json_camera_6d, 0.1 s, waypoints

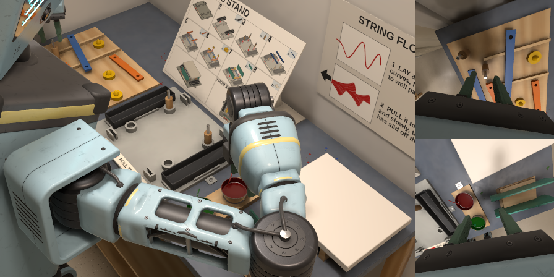R 76 85 1134, 1 72 69, 43 62 -65, 62. L -471 -304 1628, 0 72 69, 99 -9 9, 38. Base. Camera 995, -1 -72 -69
{"right": {"position": [0.076, 0.085, 1.134], "rotation": [0.902, -0.305, 0.306, 0.432, 0.624, -0.651], "gripper": 0.062}, "left": {"position": [-0.471, -0.304, 1.628], "rotation": [-0.124, -0.687, 0.716, 0.992, -0.089, 0.087], "gripper": 0.038}, "base": [0.000, 0.000, 0.000]}

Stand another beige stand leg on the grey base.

{"right": {"position": [0.076, 0.085, 1.134], "rotation": [0.902, -0.305, 0.306, 0.432, 0.624, -0.651], "gripper": 0.062}, "left": {"position": [-0.470, -0.275, 1.657], "rotation": [-0.125, -0.688, 0.715, 0.992, -0.090, 0.087], "gripper": 0.038}, "base": [0.000, 0.000, 0.000]}
